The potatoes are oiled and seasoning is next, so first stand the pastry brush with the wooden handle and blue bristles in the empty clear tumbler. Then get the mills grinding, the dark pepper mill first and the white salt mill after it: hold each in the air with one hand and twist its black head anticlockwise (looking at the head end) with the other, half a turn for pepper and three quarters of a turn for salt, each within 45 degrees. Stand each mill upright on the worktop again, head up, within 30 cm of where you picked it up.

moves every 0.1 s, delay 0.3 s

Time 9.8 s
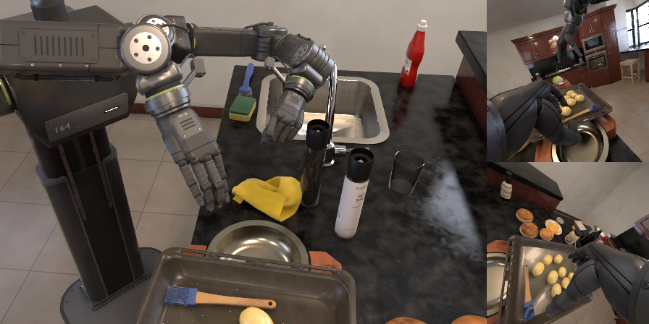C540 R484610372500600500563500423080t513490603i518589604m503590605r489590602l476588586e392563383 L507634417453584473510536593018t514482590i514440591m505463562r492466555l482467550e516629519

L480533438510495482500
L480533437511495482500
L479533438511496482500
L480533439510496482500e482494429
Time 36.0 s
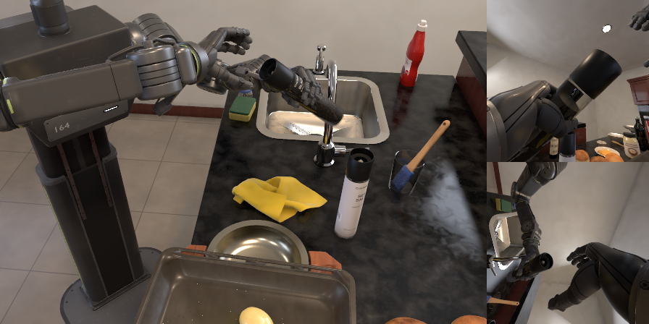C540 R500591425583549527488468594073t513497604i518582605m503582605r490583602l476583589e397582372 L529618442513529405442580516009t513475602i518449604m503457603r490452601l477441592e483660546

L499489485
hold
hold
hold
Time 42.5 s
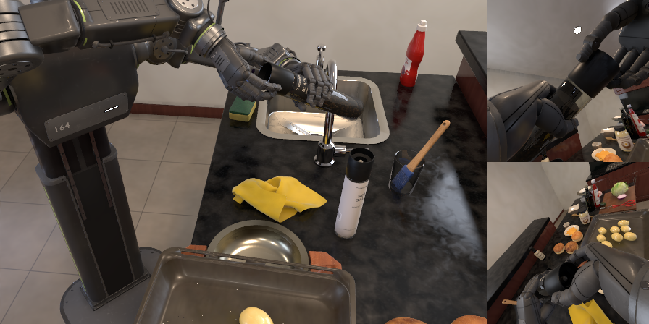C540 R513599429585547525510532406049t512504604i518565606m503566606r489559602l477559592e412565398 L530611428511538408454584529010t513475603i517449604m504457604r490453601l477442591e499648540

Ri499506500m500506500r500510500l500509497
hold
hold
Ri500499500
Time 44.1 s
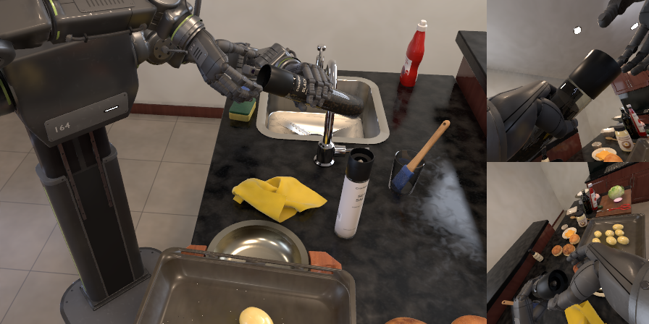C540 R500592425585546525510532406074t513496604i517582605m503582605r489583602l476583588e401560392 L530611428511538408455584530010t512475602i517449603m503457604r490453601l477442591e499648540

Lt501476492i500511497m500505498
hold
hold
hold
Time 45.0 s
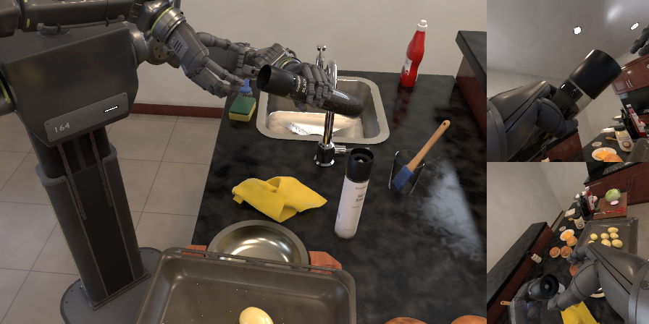C540 R496589424585546525510532406074t513496604i518582605m503582605r489583602l476583588e396556392 L530611428511538408455584529010t512476603i518449604m503457604r490453601l477442591e499648540

L516476483476515508500e520482483
L534470493470507510500e521477483
L554468507468497511500e519475485
L570471521469486511500e516476488
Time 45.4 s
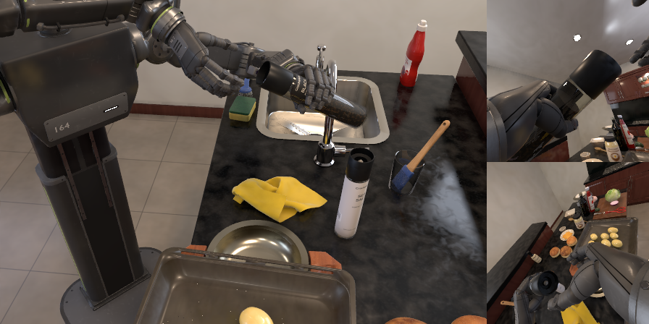C540 R496589424585546525510532406074t513496604i517582605m503582605r489583602l476583588e396557392 L530607422493524403454586525010t512476603i518449604m503457604r490453601l477442591e504644535

L573477530473480510500e512479491
L563485532479479508500e509483493
L543491525487483506500e505491495
L520495513494490503500e502497497
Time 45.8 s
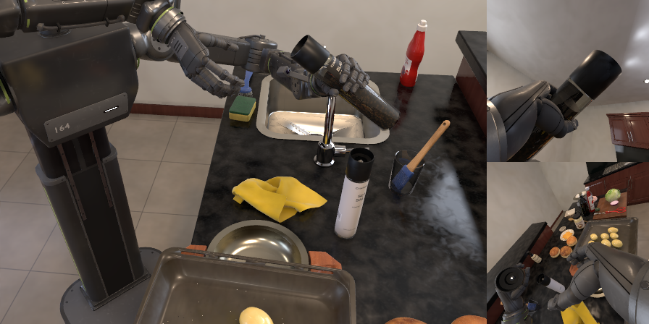C540 R496589424585546525510532406074t513496604i517582605m503582605r489583602l476583588e396557392 L550595424496485401443582490010t512476603i518449604m503457604r490453601l477442591e510635531

L505498504e501501497
R497499500 Le501500498
L498498500l499501500
hold
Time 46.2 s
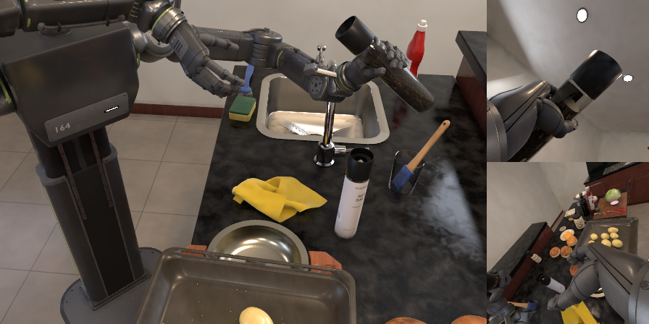C540 R496589424585546525510532406074t513496604i518582605m503582605r489583602l476583588e396556392 L565592432515471406442575467010t512476603i518449604m503457604r490453601l477442591e511632530

L498500501500500501500
L500506500499500504500
L503514499498500508500
L509529499497500516500t502476492l500502500
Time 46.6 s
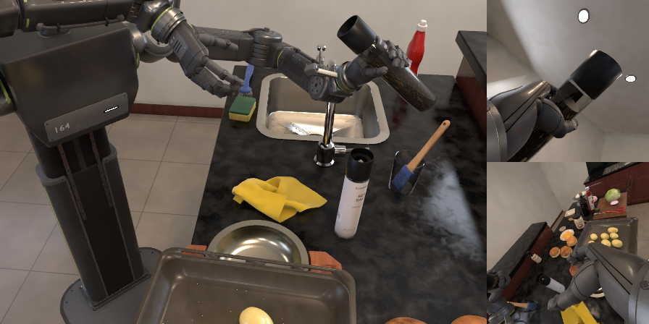C540 R496589424585546525510532406074t513496604i517582605m503582605r489583602l476583588e396557392 L566592432516470406442574467010t512476603i518449604m503457604r490453601l476442591e512632530

L514543498497500523500
L517555498496499529500
L518561498496498531500
L517564500498495531500
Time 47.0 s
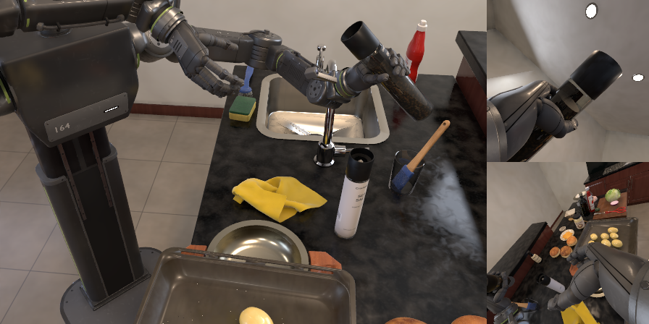C540 R496589424585546525510532406074t513496604i517582605m503582605r489583602l476583588e396557392 L568600432520470407432565465010t512476603i518449604m503457604r490453601l476442591e511635529

L515564501501491529500e497514493
L512564503504488527500e498512492
L509563504506486524500e498513490
L507560504506487520500
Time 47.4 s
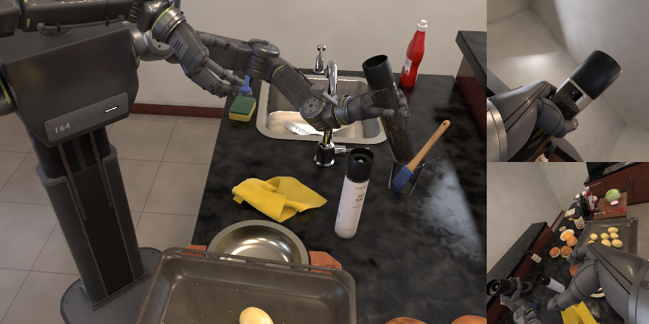C540 R496589424585547525510532406074t513496604i518582605m503582605r489583602l476583588e396557392 L576622432533476409415533460010t512476603i518449604m503457604r490453601l476442591e509642528

L505554503506489516500
L502546502504493510500
L500536501502496506500
L499526501
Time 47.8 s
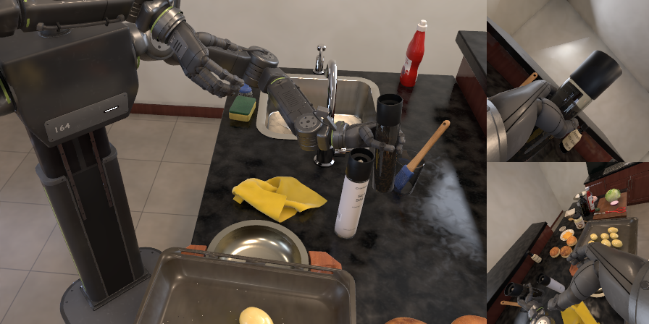C540 R496589424585546525510532406074t513496604i517582605m503582605r489583602l476583588e396556392 L581646433551493415415511448010t512476603i518449604m503457604r490453601l476442591e508647524

L498517500501499501500
L498510500
L498505500i499512496m501505497l501502500
hold
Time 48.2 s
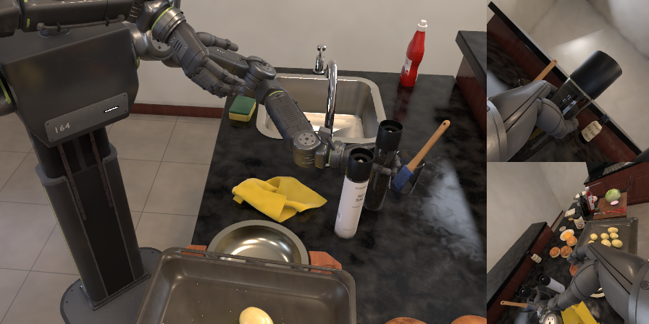C540 R496589424585547525510532406074t513496604i518582605m503582605r489583602l476583588e396556392 L582659434556499417417506444010t512476603i518449604m503457604r490453601l476442591e506652522

hold
hold
Lm500504499
hold
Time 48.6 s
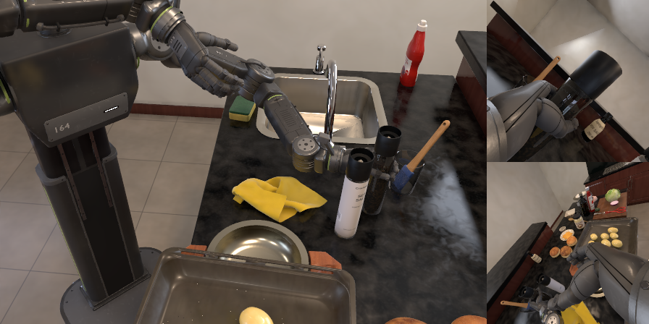C540 R495589424585546525510532406074t513496604i518582605m503582605r489583602l476583588e396556392 L582661433556500417417507444010t513476603i517449604m504457603r490453601l477442591e506653522

L499499500
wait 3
R497500500504501500500 L498499501t501479494i500510498r500502499
R496501499509502501500 L497500501t500491498i500504499m500502499r500501500l500501500
R493502498518503503500 Lt500501500i500500499m500499500r500499500l500499500
R491503497526504505500 L498500501i500500499r500499500
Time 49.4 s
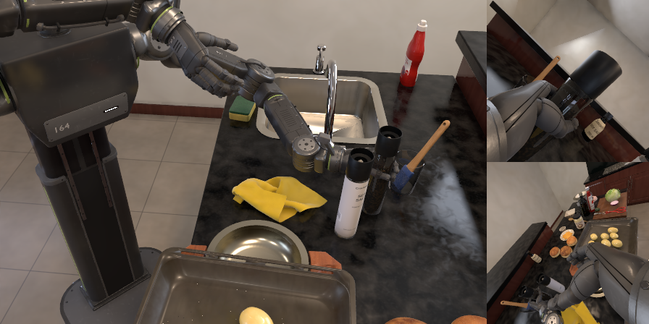C540 R496589424585546525510532406074t513496604i518582605m503582605r489583602l476583588e396557392 L582661433556500417417507444010t513476603i517449604m503457604r490453601l477442591e506653522

R489505496533505506500t500501500 Lt500501500i500499500m500498500r500498500l500498500
R489506496536506507500 Li500498501m500498500r500498500l500497500
R489506497537506507500 L498499501t499503500i500495501m500495500r500495500l500495500
R489505497538506507500 Lt499511501i500487501m500483501r500488500l500491500
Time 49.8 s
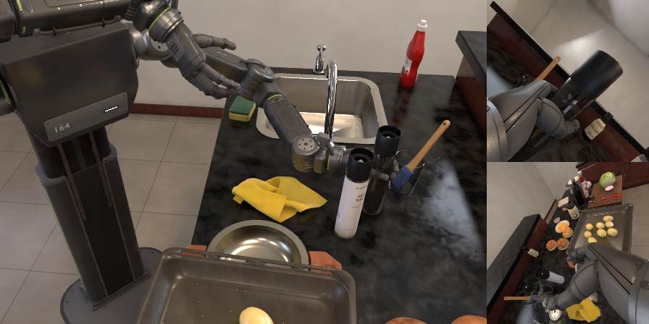C540 R494590423584543532504555416074t513496604i518582605m503582605r489583602l476583588e395561386 L582661434556500417417507444015t513479603i518447603m503455604r490451601l477441591e506653522

R489505497538508507500 Lt499518501i500479501m500479501r500483501l500487500
R489506497537509508500 Lt500519501i500479501m500477501r500480501l500487499
R490505498536511508500e494522482 Lt501516501i500482500m500479500r500478500l500488497
R492505498536512509500e495521484 L498499501t500516499i500485499m500480500r500480500l500489495
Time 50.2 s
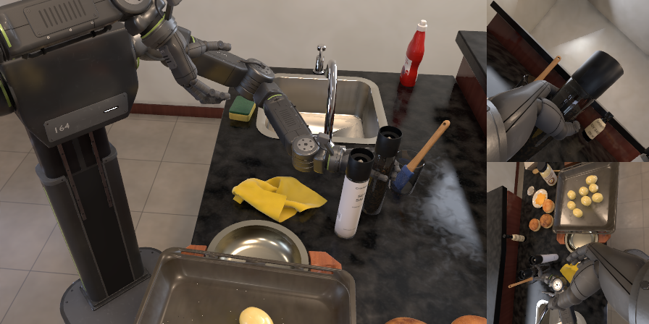C540 R490592422584532543492586450073t513497604i518582605m503582605r489583602l476583588e393570376 L582661434556500417417507444031t512485604i518438605m503444605r490443602l477433592e505652522

R493504498536513510500 Lm500485499r500486499
R493504498536514511500 L497499502t500505498i500496499l500496498
R493504498536514511500 L495498504t500501500r500496500
R494504498535514510500 L493497507r500498500
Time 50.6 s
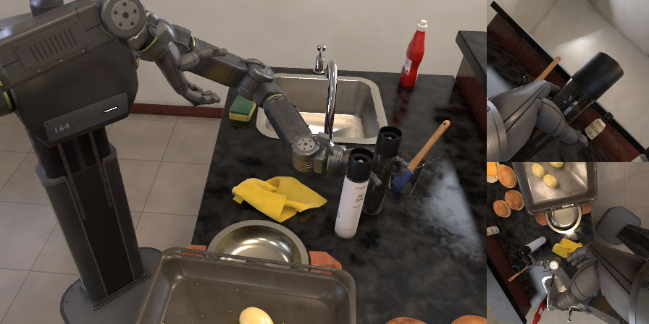C540 R488594422588521543478598496073t513497604i518582605m503582605r489583602l476583588e391578370 L582661434556500417417507444079t513507604i518414605m503417606r490416603l477417588e505652522

R494504497535515510500 L491497512
R495504497535515511500 L489497515
R497505497535515511500 L487497518
R499506496534514511500 L486497519
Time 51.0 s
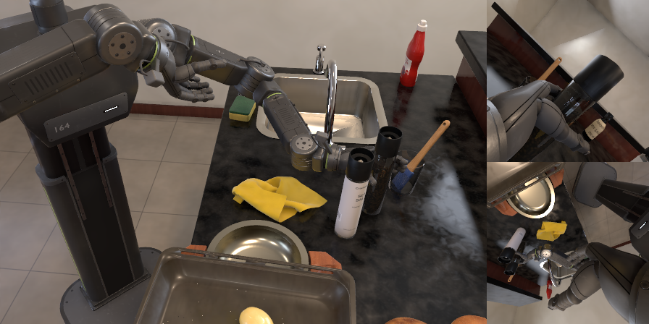C540 R486595420593516534469585543073t513497604i518582605m503582605r489583602l476583588e388586365 L580661436556500417417507444081t512510603i518412604m503412605r490411602l477415587e505651525

R499507495534515512500 L485497519
R500507495534515512500 L485497519
R500507495534515512500 L485497519
R500507495534515512500 L484497517
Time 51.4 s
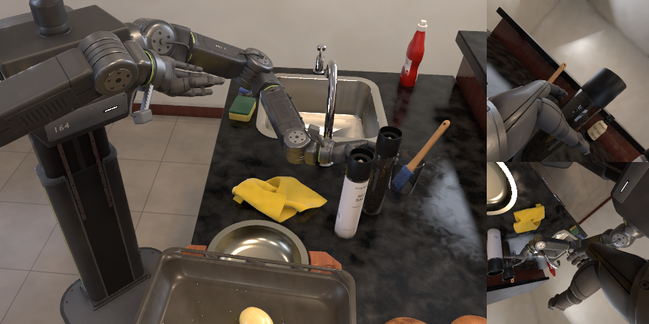C540 R486597419596517523471553580073t513497604i518582605m503582605r489583602l476583588e385593362 L576660442556500417417507444081t512509604i518412604m503412605r490411602l477415587e504646532

R500507495534515512500 L482497512500501500500
R501509494534515511500 L480497507500502500500
R503511493534515511500 L478498501500503500500
R504513492534514511500 L475499495500504499500
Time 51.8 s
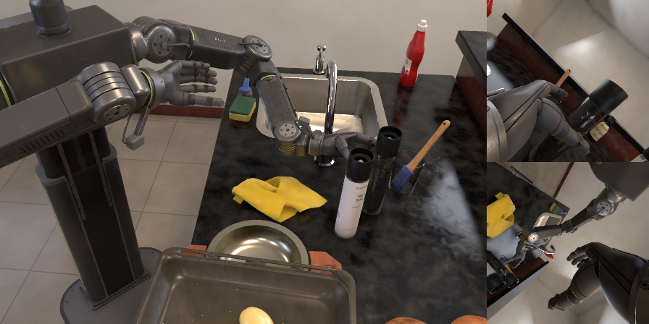C540 R487600416596524513484510598073t513497604i518582605m503582605r489583602l476583588e382599360 L571660449556500417417507444081t512509604i518412604m503412605r490411602l477415587e504640538

R505514492535514511500 L474499488501506499500
R505515492535514510500 L473499483502507500500
R505516492535514510500 L475499481503508500500
R505516491535514510500 L477499481503508499500
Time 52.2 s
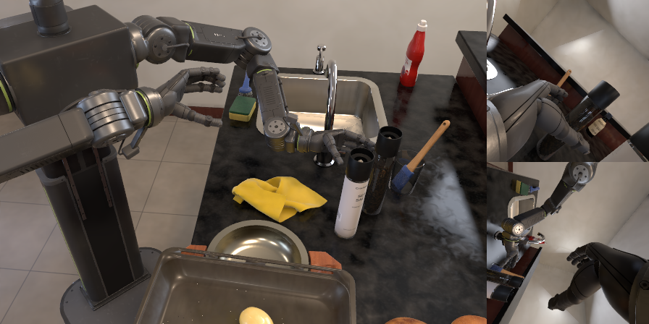C540 R488605414594534508504466594073t513497604i518582605m503582605r489583602l476583588e380605358 L563660449553501415415507447081t512509604i518412604m503412605r490411602l477415587e503638540

R505515492534514510500 L481499483503508499500
R505514493531513509500 L485498487502507499500
R504511495524510507500 L489498491502506500500
R502508496516507504500 L492499494
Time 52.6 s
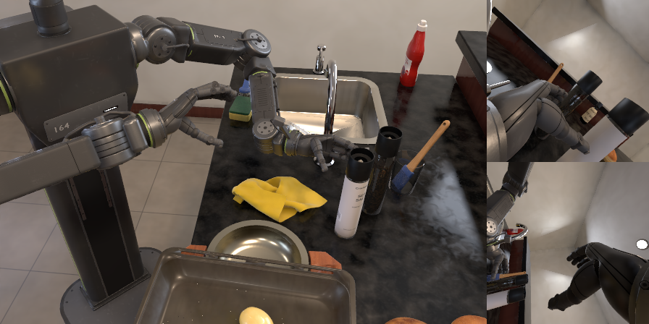C540 R491611410590543509526431567073t513497604i518582605m503582605r489583602l476583588e379612358 L554660442545503411411509456081t512509604i518412604m503412605r490411602l477415587e503640539

R500503498508504502500 L495499497501502500500
hold
R498499500
L499499500
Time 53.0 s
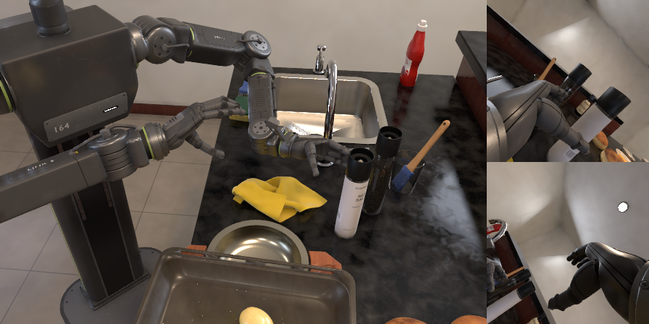C540 R493616408587547511539418542073t513497604i518582605m503582605r489583602l476583588e380617358 L551660438539505408408510461081t512509604i518412604m503412605r490411602l477415587e503641539

hold
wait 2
L501499495t500496501i500508501m500506500r500505500l500517505
L503500489
L507500479t500495501i500507501m500506501r500505500l500514503
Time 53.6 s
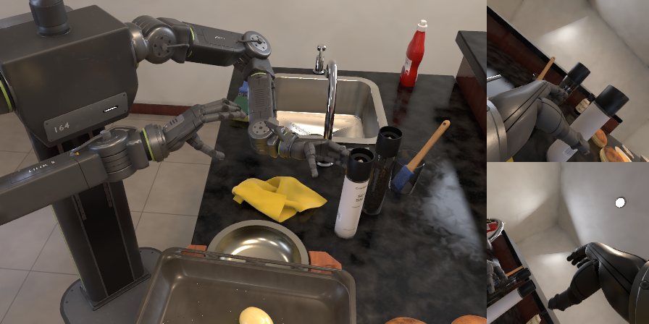C540 R493616408587548511540418540073t513497604i518582605m503582605r489583602l476583588e380617358 L550660438539506408408510462081t512509604i518412604m503412605r490411602l477415587e503641539

L510501471t500495500i500505500m500506500r500505500l500507501
L512501466t500496500i500504500m500505500r500505500l500506500e503525469
L513501465t500496500i500504500m500505500r500505500l500505500
L512501467t500496500i500504500m500505500r500505500l500505500
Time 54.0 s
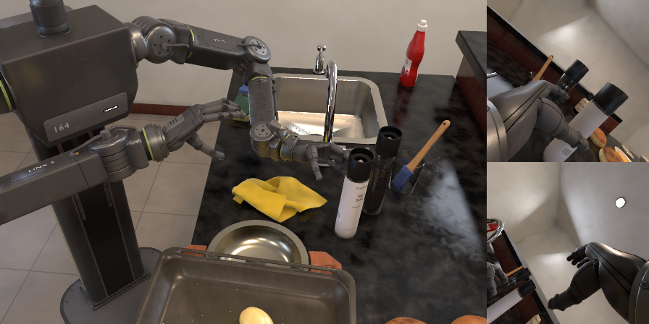C540 R493616408587548511540418541073t513497604i518582605m503582605r489583602l476583588e380617358 L553660433539506408408510462073t513504605i518420606m503418605r490416602l477432592e503647534

L511501470t500496500i500504500m500505500r500505500l500505500
L508500476t500496500i500504500m500505500r500505500l500505500
L505499482t500496500i500504500m500505500r500505500l500499500
L502499490t500496500i500504500m500505500r500505500
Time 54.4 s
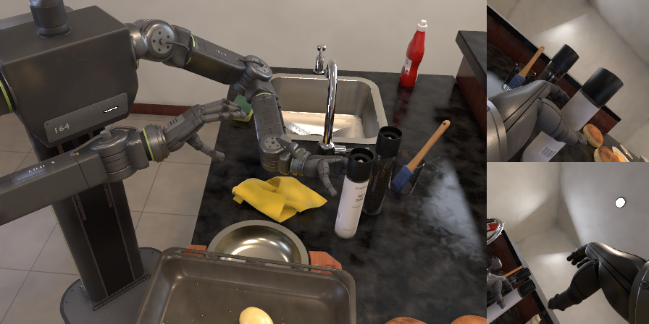C540 R493616408587548511540418541073t513497604i518582605m503582605r489583602l476583588e380617358 L558661420539505408408510462061t513499605i518426606m503425605r490423602l477438592e504655522

L500499496t500496500i500504500m500505500r500505500l500497500
Lt500496500i500505500m500505500r500505500
Lt500496500i500505500m500505500r500505500
Lt500496500i500505500m500505500r500505500
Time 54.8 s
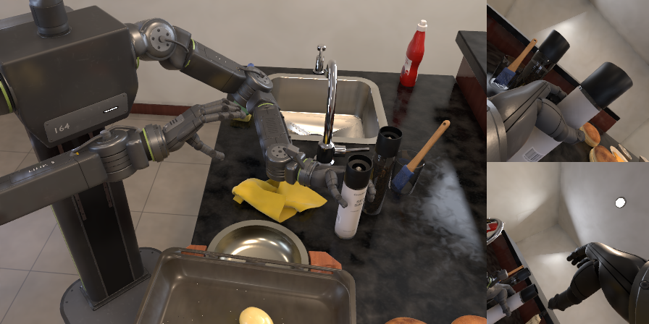C540 R493616408587548511540418541073t513497604i518582605m503582605r489583602l476583588e380617358 L560661414539506408408510462051t513494605i518431606m503431605r490429602l477438592e504657517

Lt500496500i500506500m500505500r500505500
Lt500495500i500506500m500505500r500505500
Lt500495500i500506500m500505500r500505500
Lt500495500i500506500m500505500r500505500
